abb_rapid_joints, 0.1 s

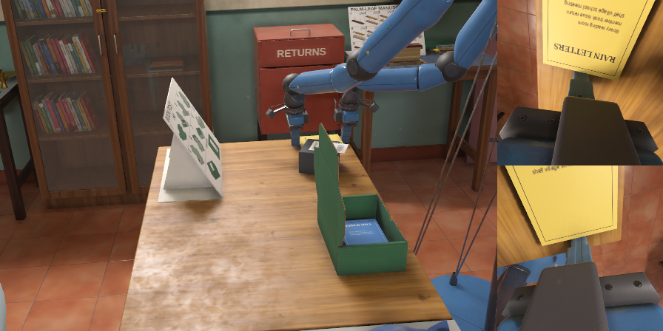R joints -29 22 63 -7 -80 -21, 534 11 15, 14 -5 -99, 77 -62 14, 0. L joints -4 38 37 7 -69 -127, 646 151 16, 9 -12 -99, -77 62 -14, 0. Torso joints 737. Base. Camera -669 1566 788, 68 -61 -41, -68 -73 -4
T_ROB_R: MoveAbsJ [-29.3,22.4,62.8,-6.6,-79.8,-21.4], vmax, fine, tool0;
T_ROB_R: g_MoveTo 0.0;
T_ROB_L: MoveAbsJ [-4.0,37.9,36.6,6.9,-69.2,-126.9], vmax, fine, tool0;
T_ROB_L: g_MoveTo 0.0;
Set_torso [736.7];
Set_base [0.0,0.0,0.0];

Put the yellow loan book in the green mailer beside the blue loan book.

T_ROB_R: MoveAbsJ [-29.5,23.3,61.6,-6.6,-79.3,-21.2], vmax, fine, tool0;
T_ROB_R: g_MoveTo 0.2;
T_ROB_L: MoveAbsJ [-4.4,37.2,37.8,6.8,-69.7,-126.3], vmax, fine, tool0;
